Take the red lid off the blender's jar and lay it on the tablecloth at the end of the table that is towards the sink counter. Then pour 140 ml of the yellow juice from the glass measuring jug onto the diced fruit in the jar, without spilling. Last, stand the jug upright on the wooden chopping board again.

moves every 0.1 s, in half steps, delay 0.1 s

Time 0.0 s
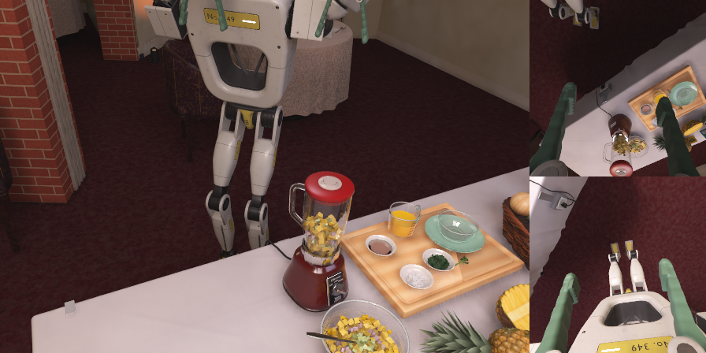C534 R458597597500600500405500532124e403518651 L563597580500600500595500468124e606525640

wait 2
L501500498
L506500494497504501500
L510502492496506502500
L514502490495508504500
L519504486495510504500
L521504482492512505500
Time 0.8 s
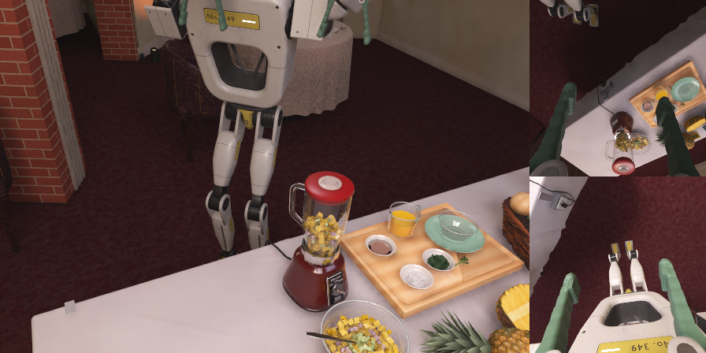C534 R458597597500600500405500532124e403518651 L565597578498600497593501463124e609528641

L523504479490514505500e522518514
L527506477488514504500
L531508474488516504500
L533508471486520503500
L535512468483522504500e533530512
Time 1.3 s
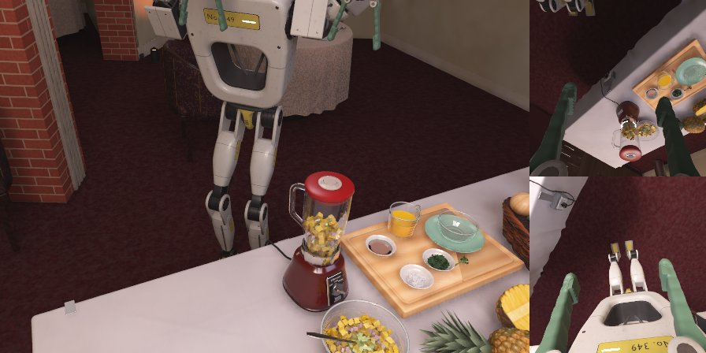C534 R458597597500600500405500532124e403519651 L573599571492599488586501449124e617535644

L536514466483522504500e536534514
L539516465482524503500e537540509
L538520463480526501500e538546508
L538522460481526500500
L537524457479526499500
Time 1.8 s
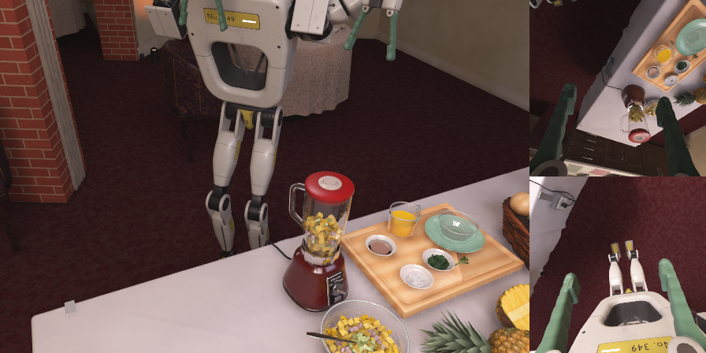C534 R458597597500600500405500532124e403518651 L583604561484595475572494431124e628546646

L536528454476528497500
L535532453477530495500
L529534452475532494500
L523538449475532491500e533564490
L520540446476530489500e530566483
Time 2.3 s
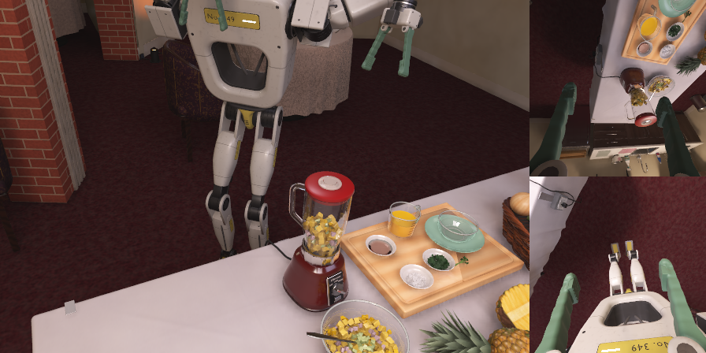C534 R458597597500600500405500532124e403519651 L592612548477589460548475416124e638563644

L517540444474532488500e526564481
L511540443474532486500e523564479
L504542441475532484500e517562473
L497544441474532481500e513560468
L489540439474532478500e511558464
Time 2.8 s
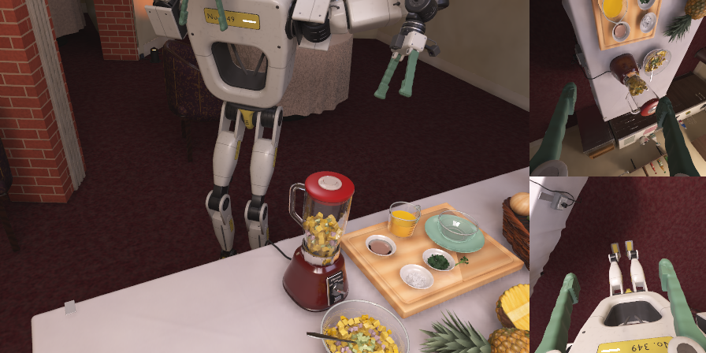C534 R458597597500600500405500532124e403519651 L595624532473581448516451414124e643580637

L485538438475532477500e506554461
L479538439476532475500e500552455
L472532439474532474500e498548456
L468528439475532472500e496544455
L464526441476532470500e492538452
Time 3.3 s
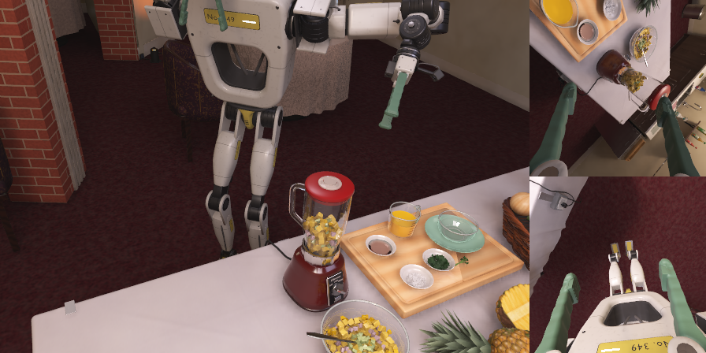C534 R458597597500600500405500532124e403519651 L588635513473573438472432432124e643595624

L461522442476530470500e488528452
L458518443477528469500e488524452
L456514446477528466500e482522450
L456510450477528466500e481520452
L455504455478526467500e481516452
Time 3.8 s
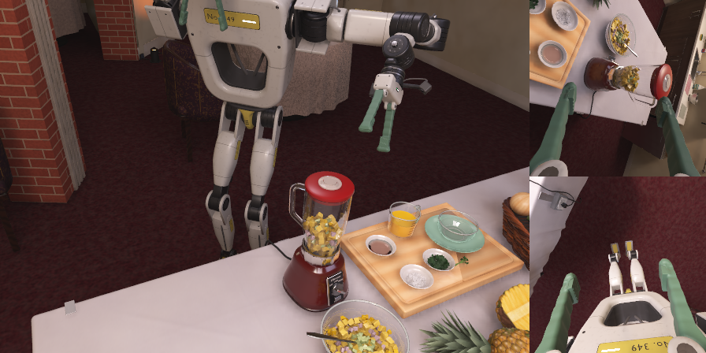C534 R458597597500600500405500532124e403518651 L577640498475567430435435461124e639602610

L455500455478524467500e480510454
L456498458479522465500e480502457
L458496461481522467500e478500460
L461490465483520468500e480496464
L463492469483518468500e479494465
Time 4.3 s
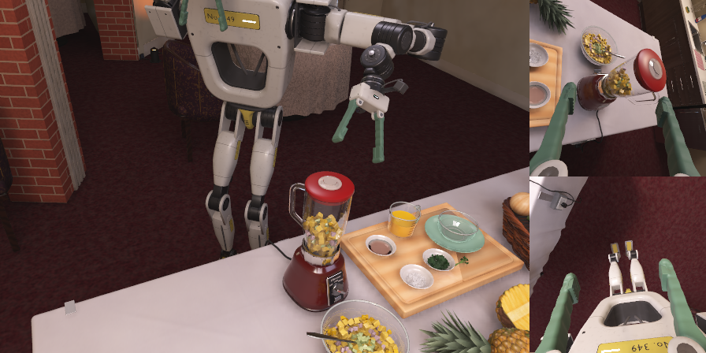C534 R458597597500600500405500532124e403518651 L565639486480561423411456489124e632602598

L466488471483516470500e478496467
L470486473485514471500e481492471
L472486477486514474500
L474486481487512475500
L477490483491510477500
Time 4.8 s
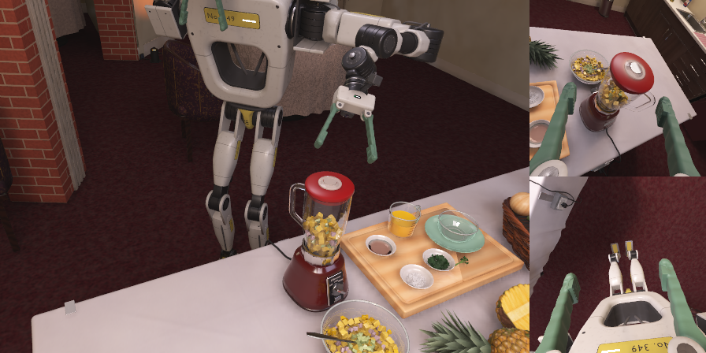C534 R458597597500600500405500532124e403518651 L557636480483555418402479506124e627601590

L480488483490508482500e487490482
L485488486491506485500e491488487
L487488491493506486500e490492489
L490490494493504488500e491492492
L493496496495504492500
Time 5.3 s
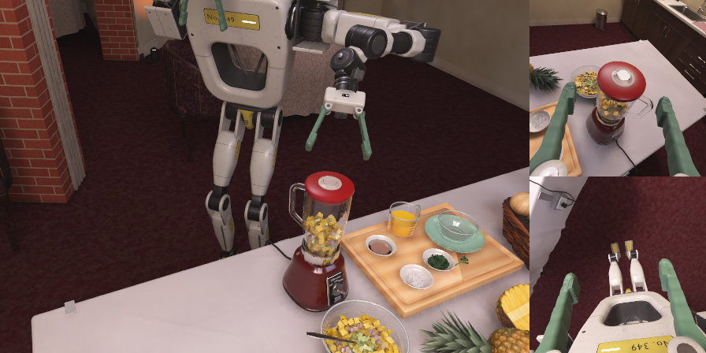C534 R458597597500600500405500532124e403518651 L552632476487550415401498514124e623598586

L495500497499502494500
hold
hold
hold
L496506491
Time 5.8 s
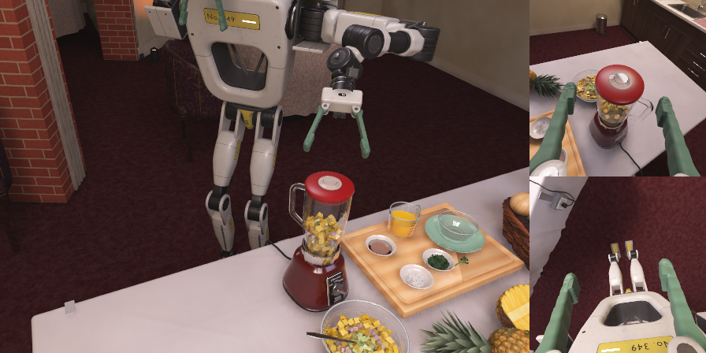C534 R458597597500600500405500532124e403519651 L551632475487550414401500515124e623598585

L492514479
L488526459
L483534444
L485534445
L490528453
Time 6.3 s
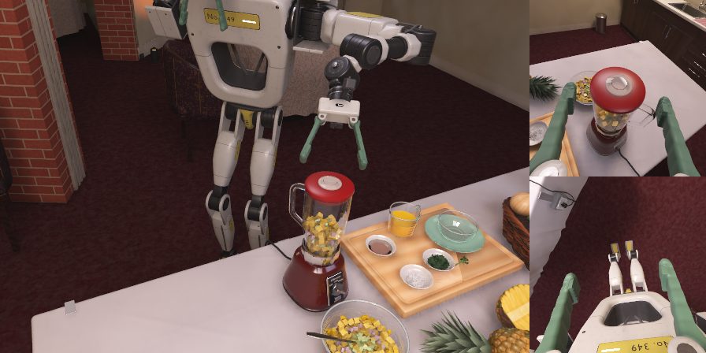C534 R458597597500600500405500532124e403519651 L548639464488551415401500514124e617601579

L494524458
L494520461
L494518468
L496516476
L497508486
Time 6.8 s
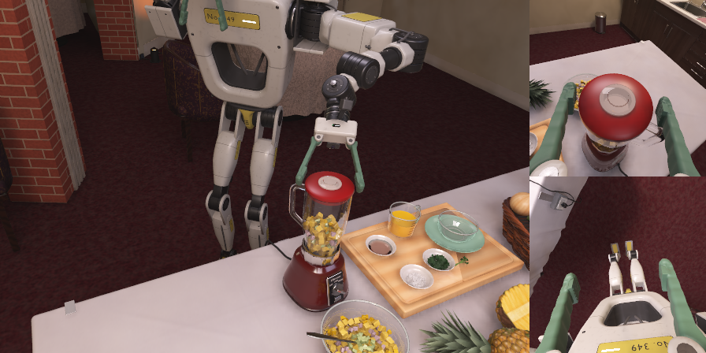C534 R458597597500600500405500532124e403519651 L547645454487550415401500515124e611603574

hold
hold
L501500503500500500474
hold
hold
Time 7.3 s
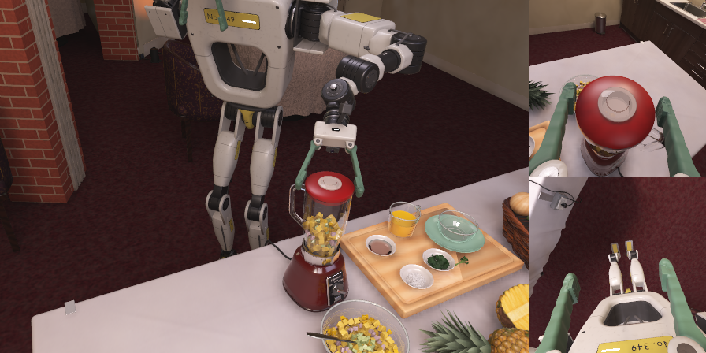C534 R458597597500600500405500532124e403519651 L546645454487550414401500515124e611603573

hold
hold
hold
L498500499
L498492499
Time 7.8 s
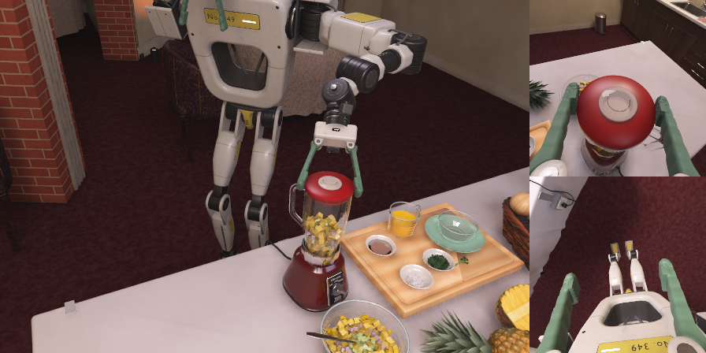C534 R458597597500600500405500532124e403519651 L547645454487550414401500514116e611603574

L498482499
L498466499
L500466500
L500470500e500482500
L502478501
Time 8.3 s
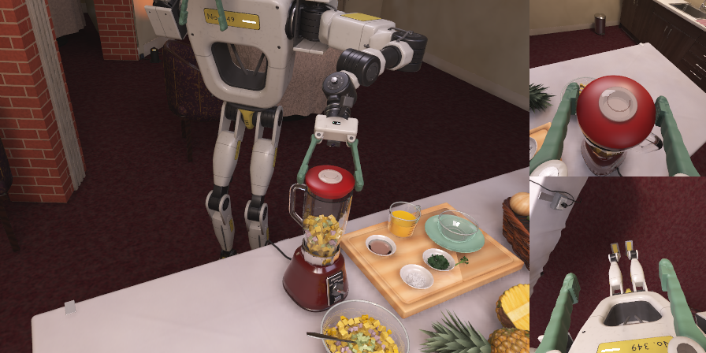C534 R458597597500600500405500532124e403519651 L546638454487550414401500515116e611600573

L500486500
hold
hold
hold
L490500501500502500500
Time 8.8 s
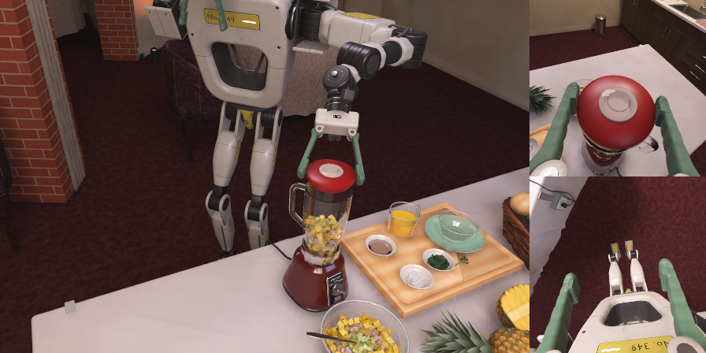C534 R458597597500600500405500532124e403519651 L546637454487550414401500515116e610599573

L477500499
L454500497500504500500
L434500496500506500500
L418500495498506499500
L408498496498506499500
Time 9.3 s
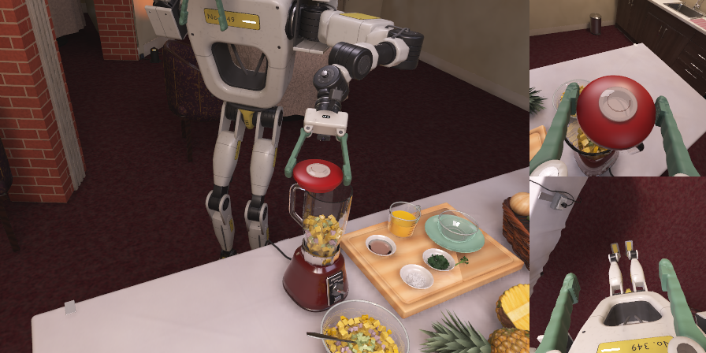C534 R458597597500600500405500532124e403519651 L535637453484550415402500518116e603599568

L405498496500508500500
L405500496500508500500e441492469
L405500496500508500500e440492471
L406498495499508502500e439496473
L415502495500508500500
